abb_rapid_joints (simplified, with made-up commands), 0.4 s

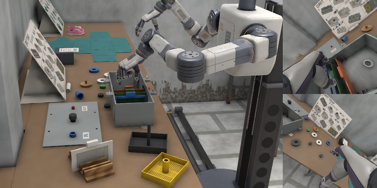R joints -10 57 49 124 70 -100 7, 379 -482 217, 0 0 -100, 100 0 0, 96, tips 15 -12 123, 21 106 124, 4 106 125, -13 107 122, -28 104 102. L joints 82 22 -86 103 46 -87 82, 565 3 132, 1 0 -100, -100 -1 -1, 34, tips 15 -13 124, 15 -81 125, 7 -44 74, -10 -40 66, -21 -39 59. Torso joints 656. Base. Camera 792 1525 752, -17 -90 -40, -98 18 3
T_ROB_R: MoveAbsJ [-9.9,56.7,49.5,124.1,70.2,-100.1,7.2], v10, fine, tool0;
T_ROB_R: g_MoveTo 96.0;
T_ROB_R: Set_thumb [15.0,-12.1,123.0];
T_ROB_R: Set_index [21.1,105.7,124.2];
T_ROB_R: Set_middle [4.0,106.3,125.3];
T_ROB_R: Set_ring [-12.5,106.7,121.6];
T_ROB_R: Set_little [-28.1,104.4,102.2];
T_ROB_L: MoveAbsJ [82.2,21.5,-86.0,103.2,46.3,-87.0,81.9], v10, fine, tool0;
T_ROB_L: g_MoveTo 34.1;
T_ROB_L: Set_thumb [15.3,-13.2,124.2];
T_ROB_L: Set_index [15.4,-80.6,125.4];
T_ROB_L: Set_middle [6.5,-43.9,74.0];
T_ROB_L: Set_ring [-9.8,-40.2,65.6];
T_ROB_L: Set_little [-21.4,-38.6,59.2];
Set_torso [655.8];
Set_base [0.0,0.0,0.0];

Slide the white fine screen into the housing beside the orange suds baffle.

T_ROB_R: MoveAbsJ [-9.9,56.7,49.5,124.0,70.3,-100.2,7.2], v10, fine, tool0;
T_ROB_R: Set_thumb [14.9,-12.0,123.1];
T_ROB_R: Set_index [21.1,105.6,124.3];
T_ROB_R: Set_ring [-12.6,106.7,121.6];
T_ROB_L: MoveAbsJ [82.7,32.7,-84.7,102.8,48.2,-82.5,76.0], v300, fine, tool0;
T_ROB_L: g_MoveTo 34.3;
T_ROB_L: Set_thumb [15.3,-12.8,124.2];
T_ROB_L: Set_index [15.5,-80.9,125.4];
T_ROB_L: Set_middle [6.6,-43.9,74.2];
T_ROB_L: Set_ring [-9.8,-40.2,65.8];
T_ROB_L: Set_little [-21.0,-38.9,59.6];
Set_base [0.0,0.1,0.0];
